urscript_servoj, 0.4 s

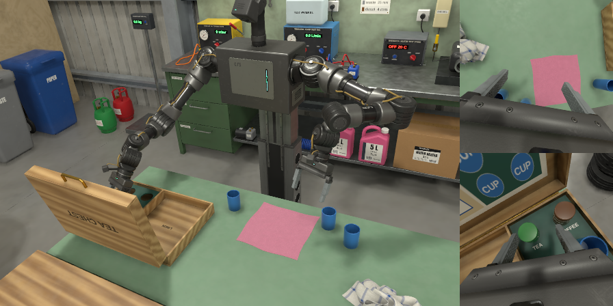R joints 39 25 -26 69 -30 -59 64, 734 -360 134, 62 -16 -77, -24 -97 0, 75. L joints 58 73 -57 127 -76 -20 122, 462 403 258, 41 -12 -90, -27 -96 1, 110. Torso joints 882. Base. Camera 1472 812 1102, -69 -50 -52, -54 84 -9
servoj([0.6894, 0.4427, -0.4607, 1.2097, -0.5242, -1.0284, 1.1231]) # right
rq_move(81) # right
servoj([1.0209, 1.2728, -0.9925, 2.2159, -1.3236, -0.3412, 2.1230]) # left
rq_move(0) # left
set_torso([0.882])
set_base([0.000, 0.000, 0.0000])

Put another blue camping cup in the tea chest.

servoj([0.5948, 0.3715, -0.4874, 1.4422, -0.5682, -1.1569, 1.1499]) # right
servoj([1.0206, 1.2734, -0.9923, 2.2152, -1.3225, -0.3408, 2.1216]) # left
set_base([0.000, 0.000, -0.0002])
